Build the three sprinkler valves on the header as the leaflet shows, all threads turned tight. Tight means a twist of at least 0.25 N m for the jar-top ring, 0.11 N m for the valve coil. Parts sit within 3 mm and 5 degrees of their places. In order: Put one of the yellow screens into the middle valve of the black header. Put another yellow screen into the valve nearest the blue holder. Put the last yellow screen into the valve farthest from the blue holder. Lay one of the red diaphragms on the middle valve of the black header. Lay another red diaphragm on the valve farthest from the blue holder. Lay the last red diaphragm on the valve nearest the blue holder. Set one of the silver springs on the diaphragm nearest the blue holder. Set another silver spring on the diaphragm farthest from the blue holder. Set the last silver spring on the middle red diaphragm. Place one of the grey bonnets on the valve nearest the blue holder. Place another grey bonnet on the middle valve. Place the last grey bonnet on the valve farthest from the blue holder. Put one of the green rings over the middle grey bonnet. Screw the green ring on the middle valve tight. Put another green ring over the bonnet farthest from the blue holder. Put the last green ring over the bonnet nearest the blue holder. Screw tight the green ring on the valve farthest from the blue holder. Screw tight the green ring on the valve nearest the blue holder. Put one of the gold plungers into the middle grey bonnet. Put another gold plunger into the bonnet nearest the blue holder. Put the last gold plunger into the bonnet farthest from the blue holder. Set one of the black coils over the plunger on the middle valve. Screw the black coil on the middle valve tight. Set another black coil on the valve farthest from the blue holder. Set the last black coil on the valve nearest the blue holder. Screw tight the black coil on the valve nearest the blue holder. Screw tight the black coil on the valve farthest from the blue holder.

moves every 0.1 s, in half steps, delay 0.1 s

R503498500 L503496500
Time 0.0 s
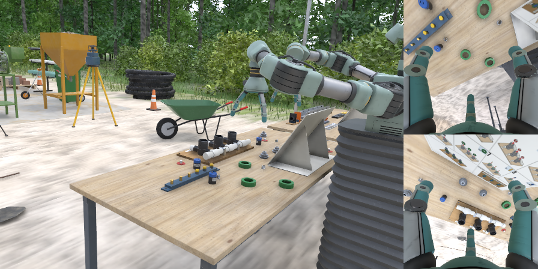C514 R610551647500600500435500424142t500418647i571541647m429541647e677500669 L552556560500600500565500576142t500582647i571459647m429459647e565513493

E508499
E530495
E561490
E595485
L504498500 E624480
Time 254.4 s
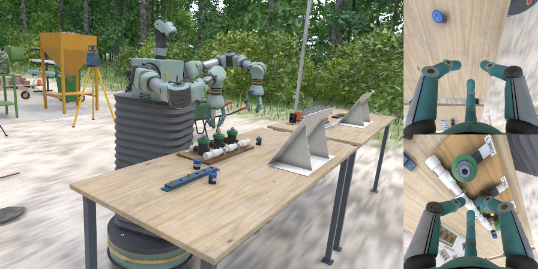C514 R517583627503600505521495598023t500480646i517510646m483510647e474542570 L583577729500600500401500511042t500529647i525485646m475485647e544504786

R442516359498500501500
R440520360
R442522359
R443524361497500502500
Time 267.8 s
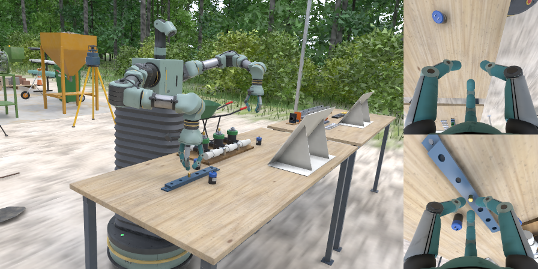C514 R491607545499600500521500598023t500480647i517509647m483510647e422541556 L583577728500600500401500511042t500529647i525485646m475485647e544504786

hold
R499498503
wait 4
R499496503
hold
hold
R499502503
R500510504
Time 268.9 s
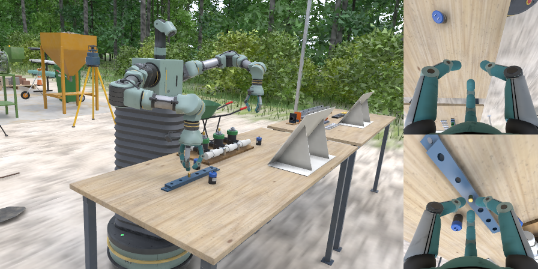C514 R491607545499600500521500598023t500480647i517509647m483510647e422541556 L583577728500600500401500511042t500529647i525485646m475485647e544504786

R499518506
R498524504
R497524502
R498522501t500504500i496498500m504498500
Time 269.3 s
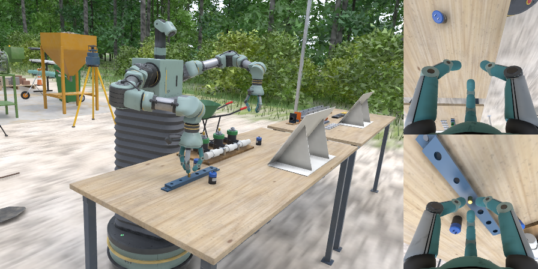C514 R491610545499600500521500598023t500480647i517509647m483510647e422543556 L583577728500600500401500511042t500529647i525485646m475485647e544504786

R498516501t500505500m504497500
R499510503t500505500i495497500m504497500
Rt500505500i495497500m505497500
Rt500501499i498499499m502499499
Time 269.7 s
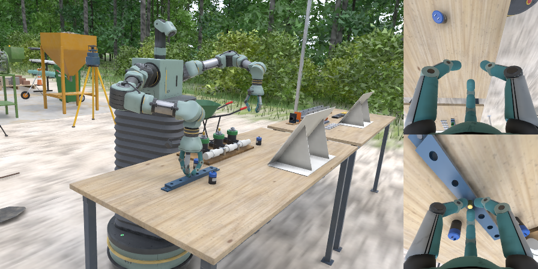C514 R491614545499600500521500598014t500485647i513508647m487508647e422544556 L583577728500600500401500511042t500529647i525485646m475485647e544504786

Rt500506497i493496496m508496496
R498496501t500510495i487493492m513493492
R498488501t500513494i484491490m516491490
R498476501m515491491
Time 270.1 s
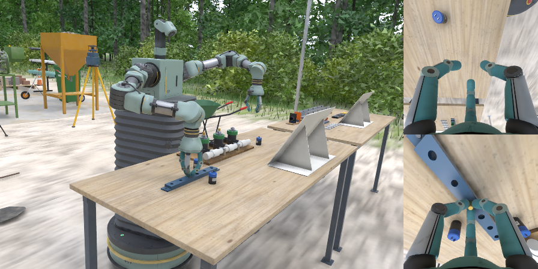C514 R491614545499600500521500598007t500488645i510505646m490506646e422544556 L583577728500600500401500511042t500529647i525485646m475485647e544504786

R498458501
R498446504
R503438512i486492491
R508440528
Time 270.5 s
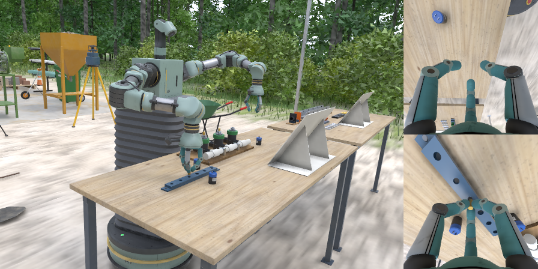C514 R491609545500600500521500598006t500489646i509505645m491506646e422542556 L583577728500600500401500511042t500529647i525485646m475485647e544504786

R520442551
R531446575
R541450602
R547454619
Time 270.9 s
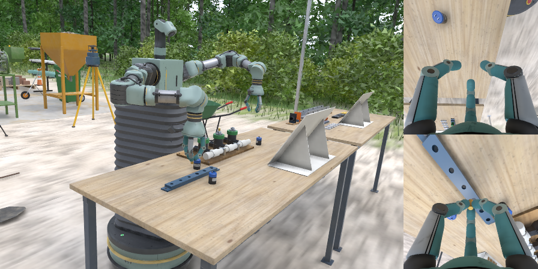C514 R494599552500600500521500598006t500489646i509505645m491506646e424540555 L583577728500600500401500511042t500529647i525485646m475485647e544504786

R553458637
R558460643
R559462650
R559466650
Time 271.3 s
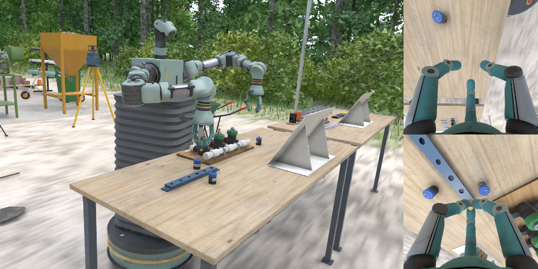C514 R504592574500600499521501598006t500489646i509505645m491506646e436540556 L583577728500600500401500511042t500529647i525485646m475485647e544504786

R560468651502500499500
R559472650
R559474650
R559476650
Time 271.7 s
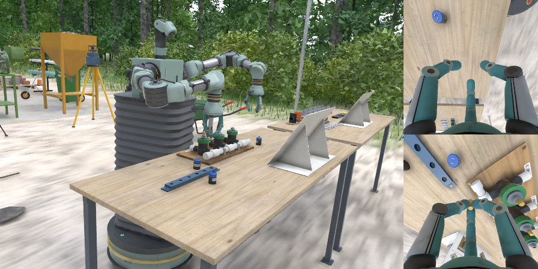C514 R515587600500600500521500598006t500489646i509505645m491506646e458541562 L583577728500600500401500511042t500529647i525485646m475485647e544504786

R559478650
R559480650
R557484651
R559486650e613480611
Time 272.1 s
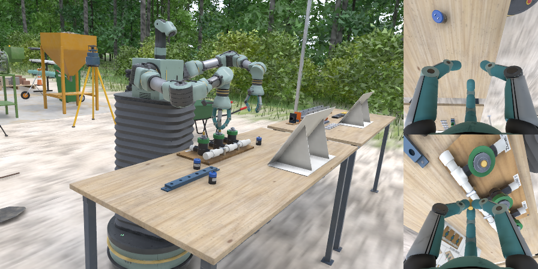C514 R526583626500600500521500598006t500489646i509505645m491506646e481541575 L583577729500600500401500511042t500529647i525485646m475485647e544504786

R558490648e601476616
R556490645e589480619
R551492633e576494620
R545494616
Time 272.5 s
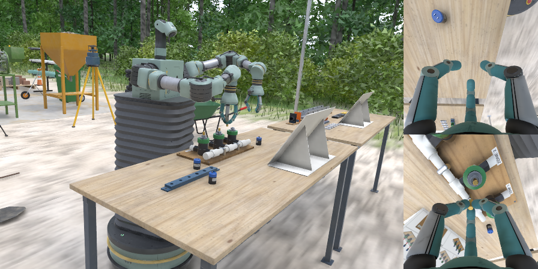C514 R537581653499600500521501598006t500489646i509505645m491506646e500537595 L583577729500600500401500511042t500529647i525485646m475485647e544504786

R534498592
R525498569
R517498546
R511498529
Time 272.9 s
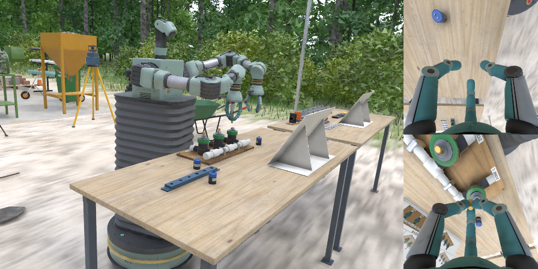C514 R544581671499600500521500598006t500489646i509505645m491506646e508536612 L583577729500600500401500511042t500529647i525485646m475485647e544504786

R505500516
hold
Ri486492492m514490491
R497498499
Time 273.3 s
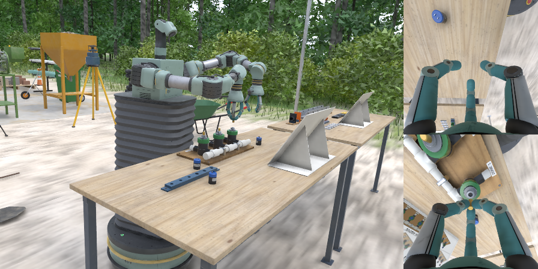C514 R546581675500600500521500598006t500489646i509505645m491506646e510536616 L583577729500600500401500511042t500529647i525485646m475485647e544504786

hold
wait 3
R495498496
hold
hold
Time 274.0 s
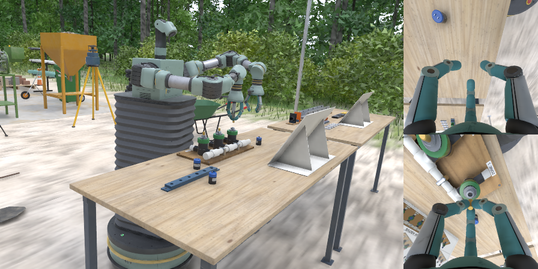C514 R546582675500600500521500598006t500489646i509505646m490506646e510536616 L583577729500600500401500511042t500529647i525485646m475485647e544504786

hold
hold
R494508499
R494520499
R494532499
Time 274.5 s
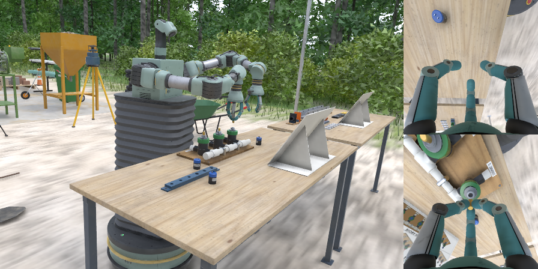C514 R546582674500600500521500598006t500489646i509505646m490506646e510537616 L583577729500600500401500511042t500529647i525485646m475485647e544504786

R496534498
R496530498
R496524498
R497516499
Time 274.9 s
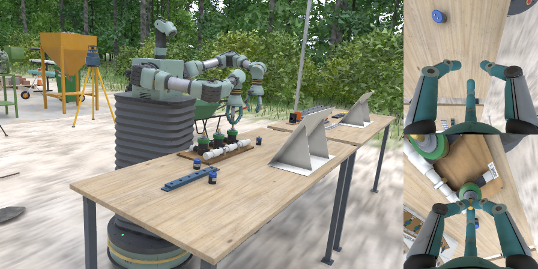C514 R546588674500600500521500598006t500489646i509505646m490506646e509541615 L583577729500600500401500511042t500529647i525485646m475485647e544504786

R497512499
hold
hold
hold
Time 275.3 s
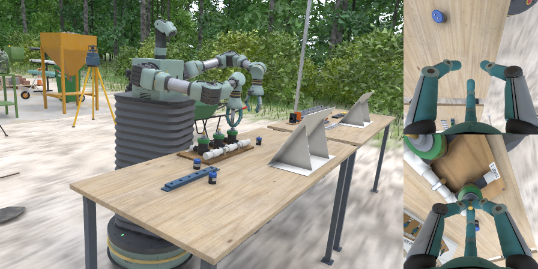C514 R546591674500600500521500598006t500489646i509505646m490506646e509543615 L583577729500600500401500511042t500529647i525485646m475485647e544504786

Rt500509496i489494494m511493494
Rt500503498i496498498m504498498
Rt500499500i501500500m499500500
Rt500498500i502501500m498501500
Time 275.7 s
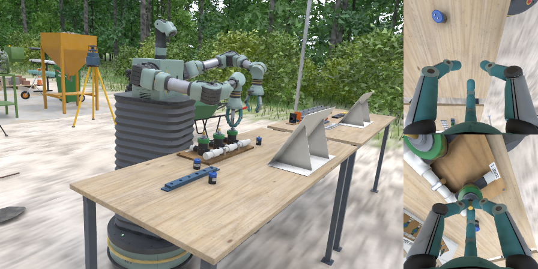C514 R546591674500600500521500598008t500488646i510506646m490506646e509543615 L583577729500600500401500511042t500529647i525485646m475485647e544504786

R497496499t500497500i503502500m497501500
Rt500496500i503502500m497502500
Rt500495500i505503500m496503500
Rm496502500
hold
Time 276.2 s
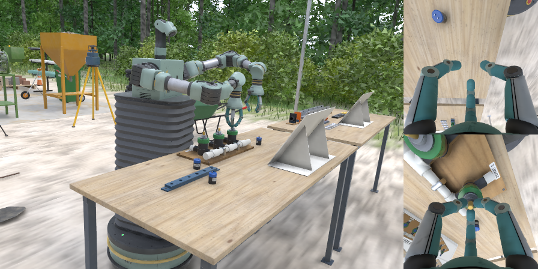C514 R546591674500600500521500598017t500483646i514508646m486508646e509543615 L583577729500600500401500511042t500529647i525485646m475485647e544504786

Rt500499500
Ri501501501
R496494498
R496492498
R497486499
